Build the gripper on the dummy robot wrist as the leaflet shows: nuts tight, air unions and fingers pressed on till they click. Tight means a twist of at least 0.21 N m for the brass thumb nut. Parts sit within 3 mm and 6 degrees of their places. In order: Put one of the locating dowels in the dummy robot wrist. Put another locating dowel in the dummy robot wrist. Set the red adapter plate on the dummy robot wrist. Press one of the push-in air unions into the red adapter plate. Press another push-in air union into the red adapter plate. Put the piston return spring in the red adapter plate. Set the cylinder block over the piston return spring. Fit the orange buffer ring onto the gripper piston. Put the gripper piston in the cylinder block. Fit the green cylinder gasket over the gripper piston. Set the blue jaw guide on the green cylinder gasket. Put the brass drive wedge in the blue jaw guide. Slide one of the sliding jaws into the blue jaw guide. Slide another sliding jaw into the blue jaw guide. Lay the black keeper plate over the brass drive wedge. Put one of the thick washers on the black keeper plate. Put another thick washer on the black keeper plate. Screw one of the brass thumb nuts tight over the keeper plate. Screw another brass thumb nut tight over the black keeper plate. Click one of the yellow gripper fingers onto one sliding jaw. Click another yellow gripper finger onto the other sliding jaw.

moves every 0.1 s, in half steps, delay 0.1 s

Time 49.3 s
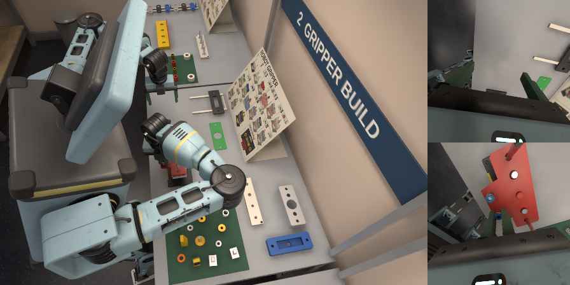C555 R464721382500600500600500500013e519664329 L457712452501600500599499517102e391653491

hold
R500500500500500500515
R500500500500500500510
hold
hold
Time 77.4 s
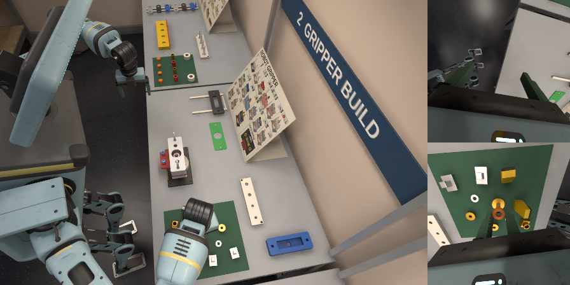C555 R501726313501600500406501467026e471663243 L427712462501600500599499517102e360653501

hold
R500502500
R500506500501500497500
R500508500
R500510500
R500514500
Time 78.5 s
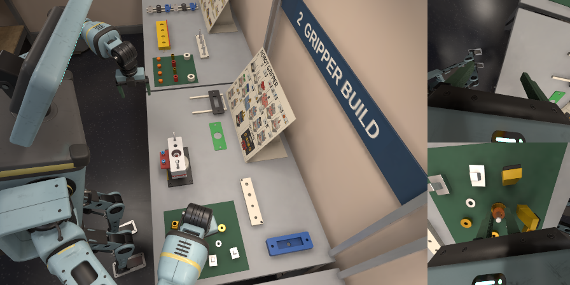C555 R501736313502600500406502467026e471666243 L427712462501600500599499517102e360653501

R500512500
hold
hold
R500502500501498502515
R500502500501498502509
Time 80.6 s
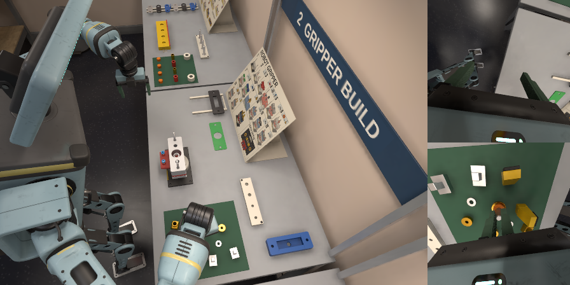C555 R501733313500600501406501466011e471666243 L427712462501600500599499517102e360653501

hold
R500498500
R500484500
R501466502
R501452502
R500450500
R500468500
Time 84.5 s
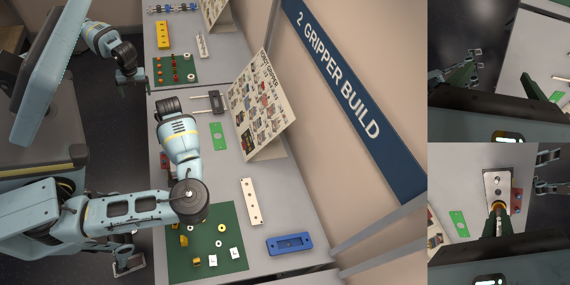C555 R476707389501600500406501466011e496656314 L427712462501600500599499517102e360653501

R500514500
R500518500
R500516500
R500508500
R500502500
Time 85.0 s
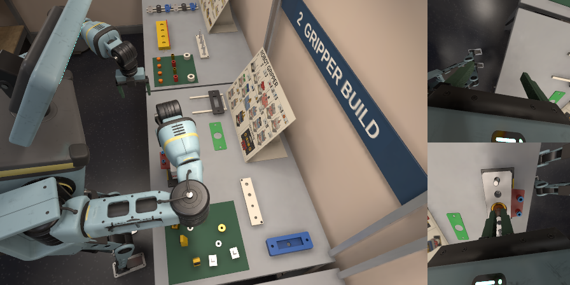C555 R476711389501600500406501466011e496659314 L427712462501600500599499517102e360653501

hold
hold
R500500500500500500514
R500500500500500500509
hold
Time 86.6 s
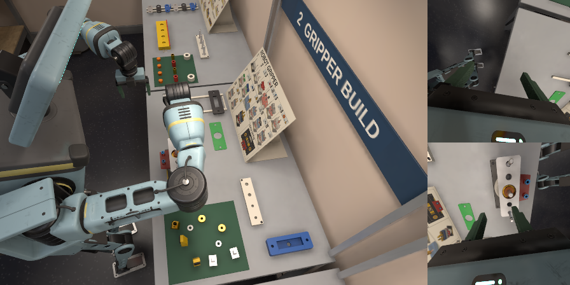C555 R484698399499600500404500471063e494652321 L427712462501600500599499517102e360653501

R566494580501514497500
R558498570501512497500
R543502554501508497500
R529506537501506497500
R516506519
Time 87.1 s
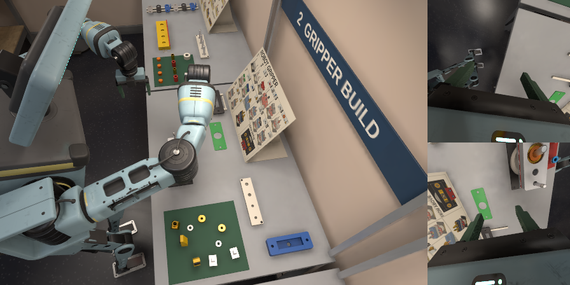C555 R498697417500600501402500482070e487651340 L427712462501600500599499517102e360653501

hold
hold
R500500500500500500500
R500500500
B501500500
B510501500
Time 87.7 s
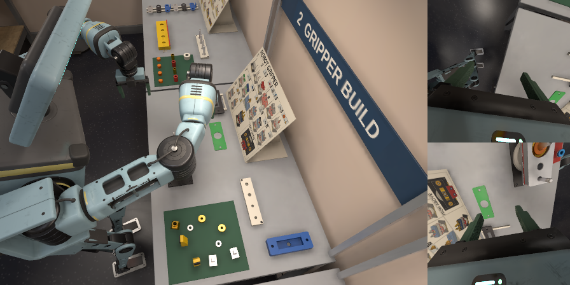C555 R500698419500600501401500483070e486651343 L427712462501600500599499517102e360653501

B525503500
B539505501
B544506501
B539505501
R496498498 B525503500
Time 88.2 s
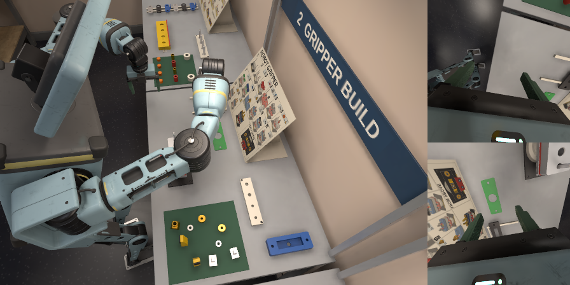C555 R512698427500600501401500483070e498651351 L439712470501600500599499517102e372653509

hold
hold
hold
hold
hold
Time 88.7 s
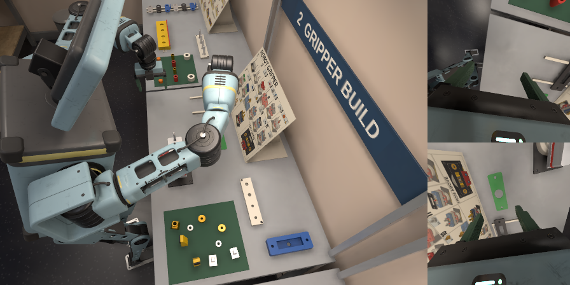C555 R517697429500600501402500483070e503651354 L443712472501600501599499517102e377653512

hold
hold
hold
hold
hold
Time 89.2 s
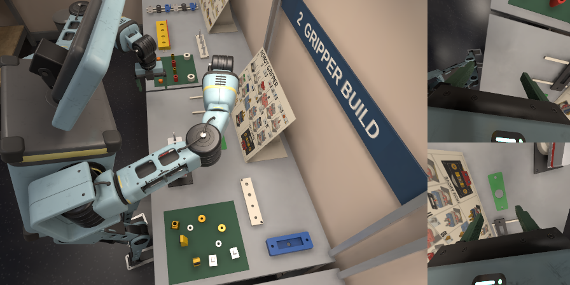C555 R517698430500600501401500483070e503651354 L444712473501600500599499517102e377653512

R500518500
R500540500
R500566500
R500582500
R502596499
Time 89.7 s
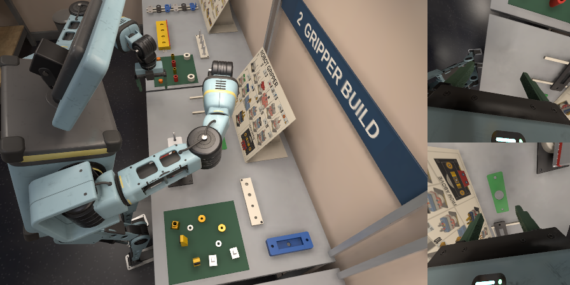C555 R517706430500600501401500483070e504656354 L444712473501600500599499517102e377653512

R500602500
R500596500
R500582500
R500562500
R500542500
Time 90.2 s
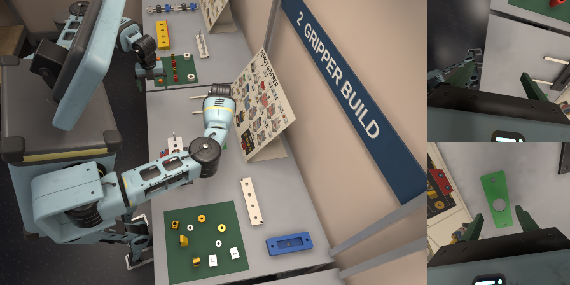C555 R518731430500600500401500483070e503669354 L444712473501600500599499517102e378653512

R500522500
hold
hold
hold
R498506501
R497514502501500502500
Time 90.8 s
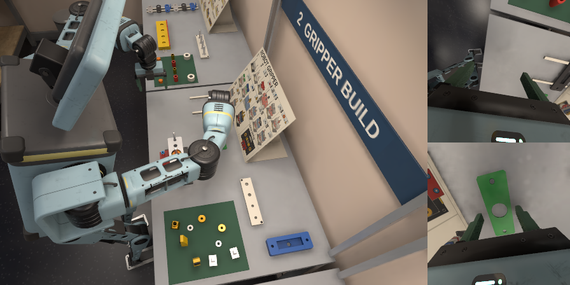C555 R518737430500600501401500483070e502672355 L444712473501600500599499517102e377653512

R498520501
R500516500
R500510500
hold
hold
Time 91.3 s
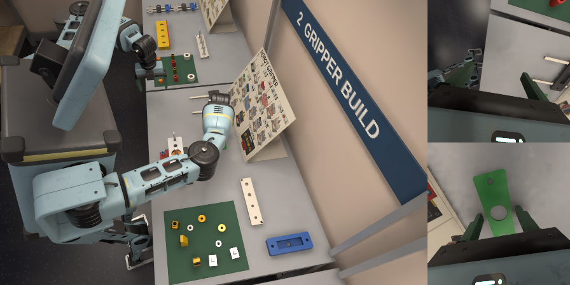C555 R518741430499600501401500483070e502674355 L444712473501600500599499517102e378653512

R500500500500500500460
R500500500500500500460
R500500500500500500460
R500500500500500500490
R500496500500500500490
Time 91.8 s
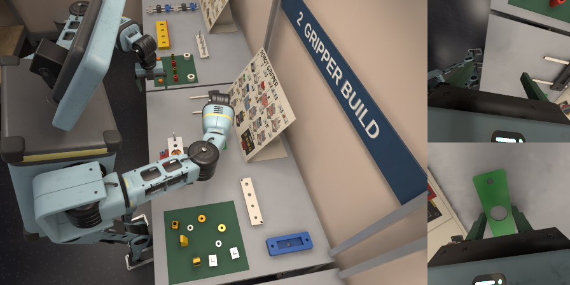C555 R518741430499600501401500483055e502674355 L444712473501600500599499517102e378653512

R500482500500500500490
R500466500
R500454500
R500450500
R500468500
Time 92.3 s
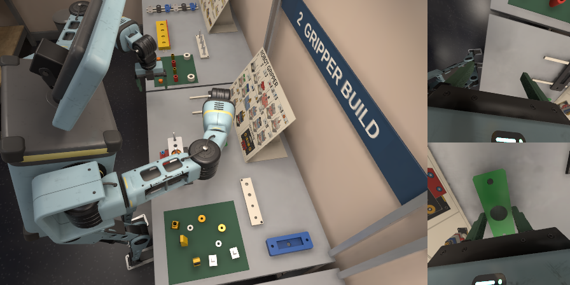C555 R518733430500600501401500483055e503671354 L444712473501600500599499517102e378653512

hold
R500500500
hold
R497496499
R490482492
R482462481
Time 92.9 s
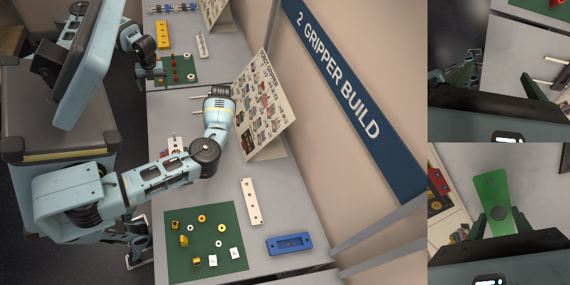C555 R517730430499600501401500483055e503669354 L444712473501600500599499517102e378653512

R472436468
R461418461
R455406455
R450404451
R442418441
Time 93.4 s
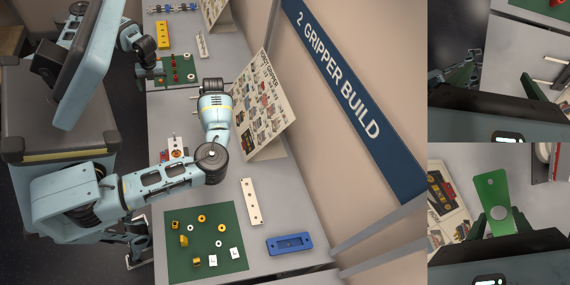C555 R509712421500600502401501483055e509660343 L444712473501600500599499517102e377653512

R433438433
R422466423
R416488417
R416500417e509494448
R425504424
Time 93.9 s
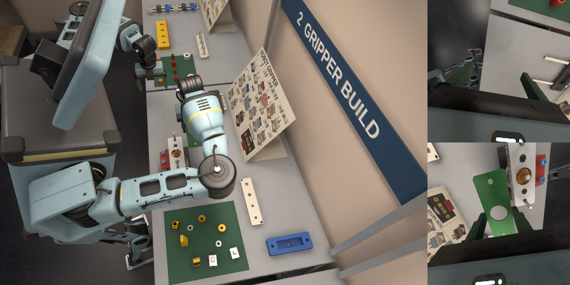C555 R490699402501600502402501483055e513653329 L444712473501600500599499517102e377653512

R442510441
R462514462
R480516482
R492514495
hold
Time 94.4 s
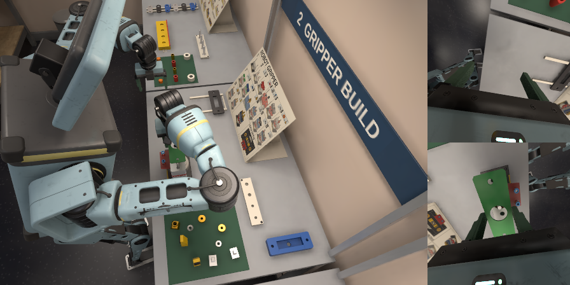C555 R477701389501600501401501483055e514653321 L444712473501600500599499517102e377653512

hold
R500500500
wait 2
R500502500
R497506499
R497508499
R500510500
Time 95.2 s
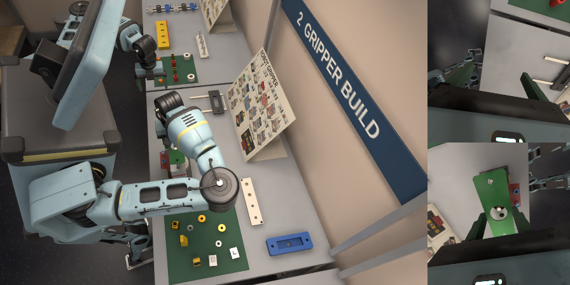C555 R476703389500600501401500483055e514654322 L444712473501600500599499517102e378653512

R500512500
R500516500
R500524500
R500532500
R500536500
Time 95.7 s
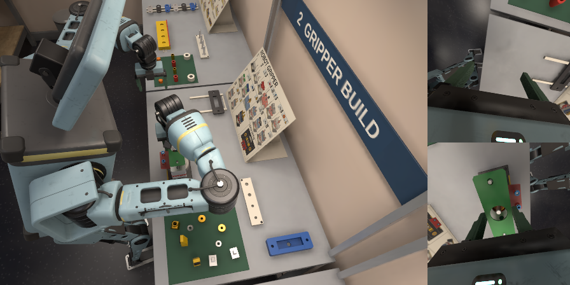C555 R476707389500600501401500483055e514657322 L444712473501600500599499517102e378653512

R499534498
R500526500
R500518500
R500510500
hold
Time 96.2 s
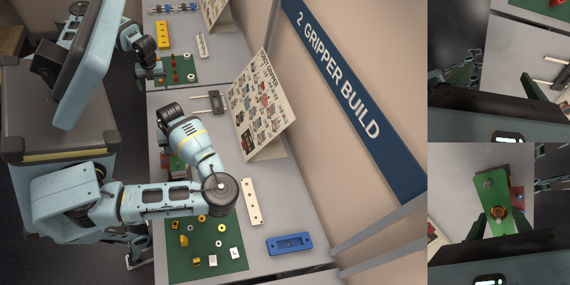C555 R476715389500600501401500483055e514662321 L444712473501600500599499517102e378653512

hold
R500502500500500500514
R500502500500500500509
hold
hold
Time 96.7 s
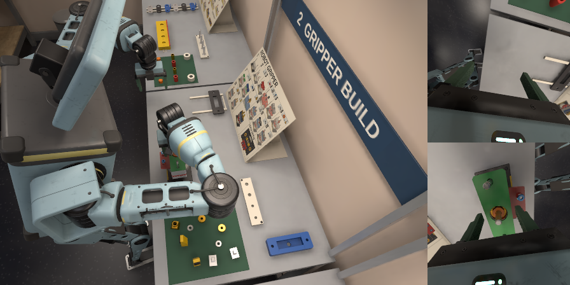C555 R476716389500600501401500483064e514662321 L444712473501600500599499517102e378653512

hold
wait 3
R500478500
R503456498
R516432491500506500500
R532424476499516503506e502454460
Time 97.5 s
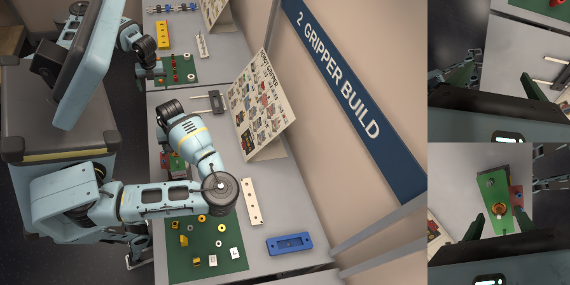C555 R477709388500600501401500483064e514659321 L444712473501600500599499517102e378653512

R563444454499528503500e500466426
R590474433498538501500e496488398
R603492423500544500500
R605500422500546500500
R603510423497546499500
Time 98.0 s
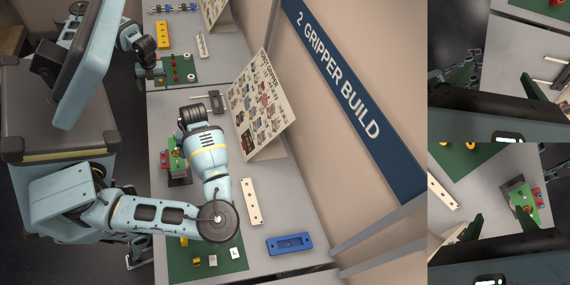C555 R498699373499600502401499515070e513653300 L444712473501600500599499517102e377653512

R603518423497544499500
R601530424499544498500
R598538426499542498500
R598542426499542498500e479512452
R599546428499542498500e481510460
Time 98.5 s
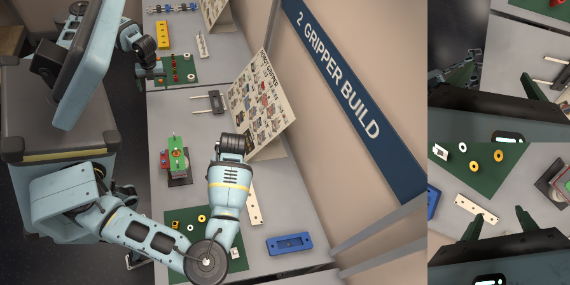C555 R525706352499600501416499554070e507658279 L444712473501600500599499517102e377653512

R599546428499542498500e485512471
R597544429499542498500
R596544427499542498500
R597544429499542498500
R599546428499542498500
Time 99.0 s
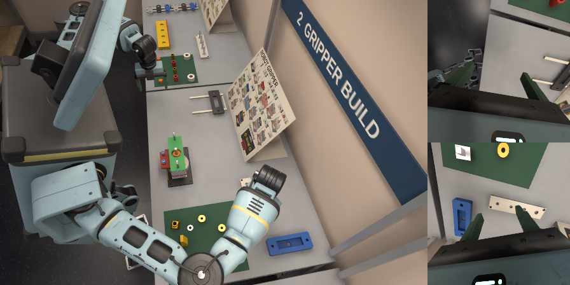C555 R552718332499600501444499583070e503661272 L444712473501600500599499517102e377654512

R597546429499542498500
R593542434499540498500
R584538441499536498500
R562534456499526498500
R540528474499516498500
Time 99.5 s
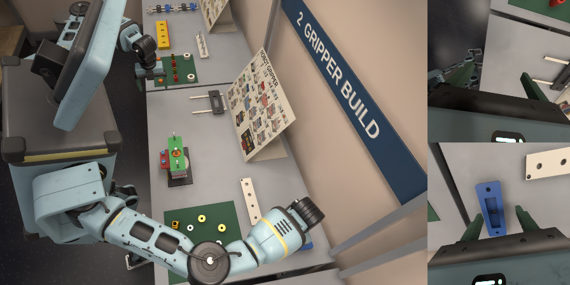C555 R576729313499600501478499598070e507667280 L444712473501600500599499517102e377654512

R520514491501508497500
R507504500
R501500502499500498500
hold
R499502503
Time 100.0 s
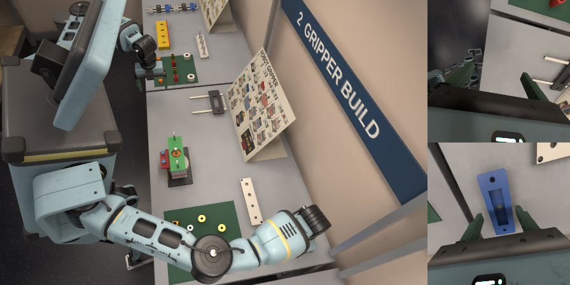C555 R580732311500600501483499599070e508668284 L444712473501600500599499517102e377654512

R499514505
R496528505501500497500
R498534504
R500532500
R500520500
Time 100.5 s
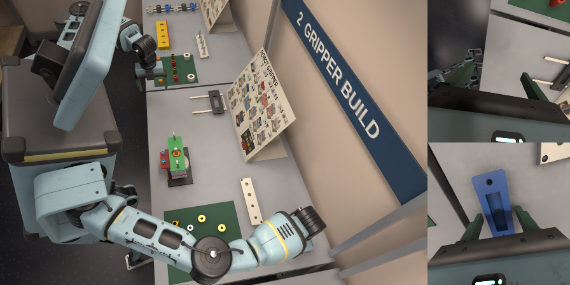C555 R579738312501600501483499599070e508670284 L444712473501600500599499517102e378654512

hold
hold
R500500500500500500460
R500500500500500500460
R500500500500500500460
R498500501500500500490
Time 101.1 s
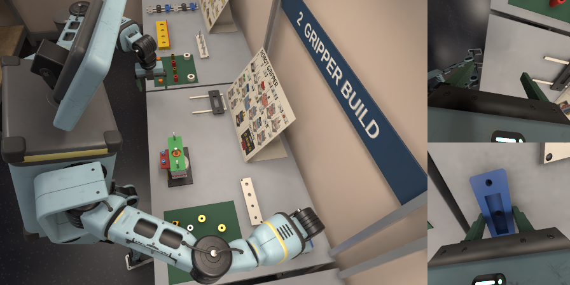C555 R580740312501600501483499599056e508672284 L444712473501600500599499517102e377654512

R500496500500500500490
R500482500500500500490
R501464502
R501448502
R500444500e501470495
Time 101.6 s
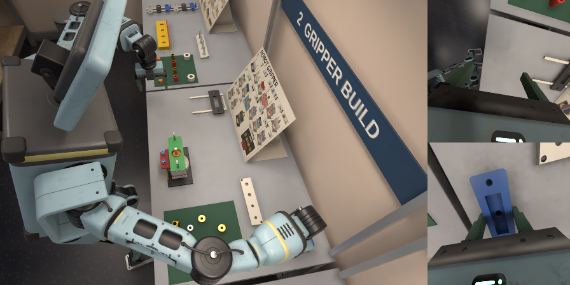C555 R580735312501600501483499599056e508670283 L444712473501600500599499517102e378654512

R500464500
R500486500
hold
hold
hold
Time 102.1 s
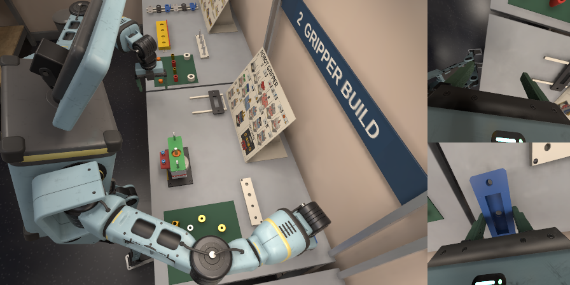C555 R579729312501600501483499599056e508666282 L444712473501600500599499517102e378653512

hold
R478488518500490500500
R451478536500480500500
R429466553501470502500
R415460564501464502500
R407458571501460502500
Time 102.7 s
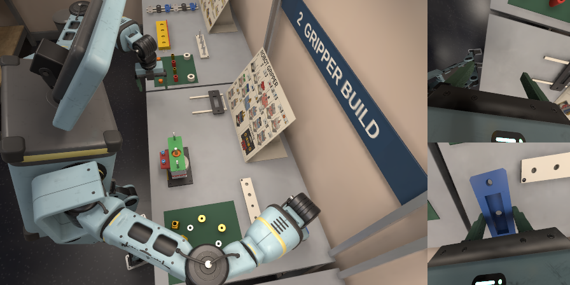C555 R571725318501600501470500595056e505665276 L444712473501600500599499517102e378653512

R405458572501458502500
R403456571499458503500
R402456574499458503500e501482502
R404456573501458502500e506480510
R404456573501458502500e511484519
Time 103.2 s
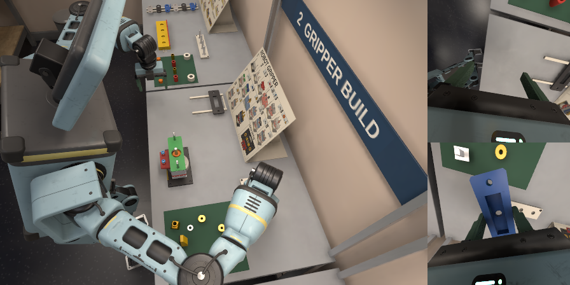C555 R545714337501600501436500577056e503661272 L444712473501600500599499517102e377653512

R402458574501458502500e517486532
R402456574500458500500e520484542
R404454573500458500500e522480550
R402458574499458503500e525480557
R403462576501456502500e524480569
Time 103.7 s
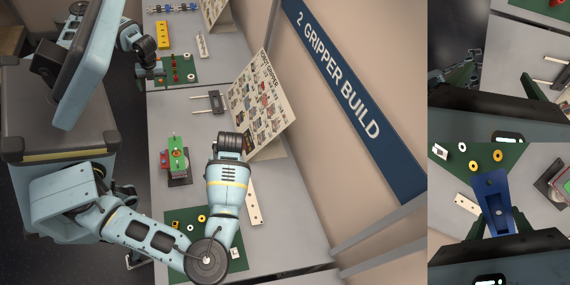C555 R519703357501600501412500547056e507656281 L444712473501600500599499517102e378653512

R400470575501456502500e523482579
R399482576501456502500e521484587
R399492576501456502500
R404496573500458500500
R412500563500462500500
